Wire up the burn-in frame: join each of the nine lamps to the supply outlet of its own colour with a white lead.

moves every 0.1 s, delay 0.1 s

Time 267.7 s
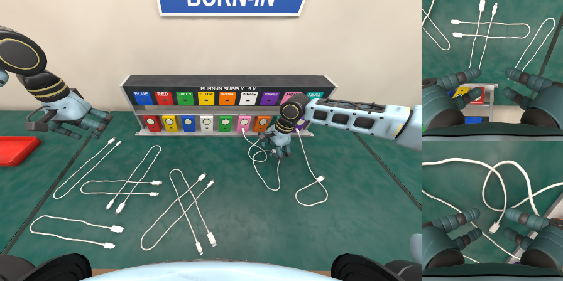C549 R561619335495600498464500593033t519475610i519525609m481525609r481475609e609541279 L413575320500600500400500501033t519525610i519475610m481475610r481525610e375537256 E500550

R501507509499521504500i500489500m500489500r500511500
R500509512499526505500t500505497i500492496m500493496r500507496
R500512513500529505500t500503500i500497500m500497500r500502500
R500514512500528505500t500505497i500493496m500493496r500507496
R500515509501522505500t500499501i500501501m500501501r500499501
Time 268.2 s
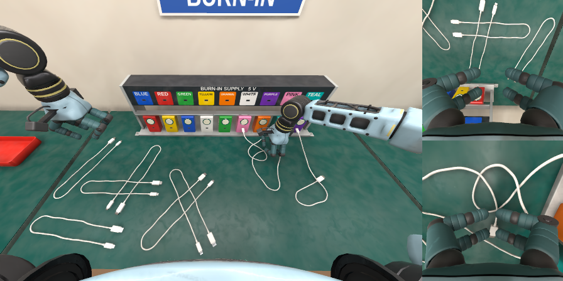C549 R561622339489599499493500600008t519488609i519512608m481512608r481488608e608543279 L413575320500600500400500501033t519525610i519475610m481475610r481525610e375537256 E500550

R501516506501515505500t500499501m500501501r500499501
R501515503i500503502m500503502
R501514501e498503502
R500511500
R500508499
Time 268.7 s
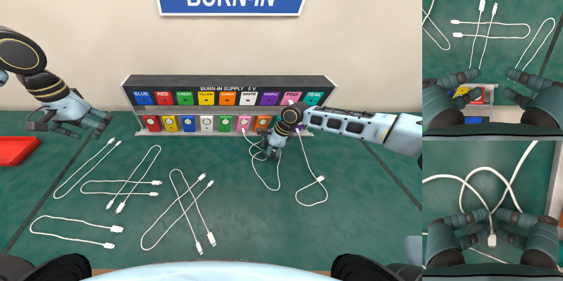C549 R561628342484599502510500599009t519487609i519512609m481512609r481488609e608546280 L413575320500600500400500501033t519525610i519475610m481475610r481525610e375537256 E500550

hold
hold
hold
R500501498t500505500i500495501m500495501r500504501
R499501498i500495501
Rt500505500i500495500r500504501
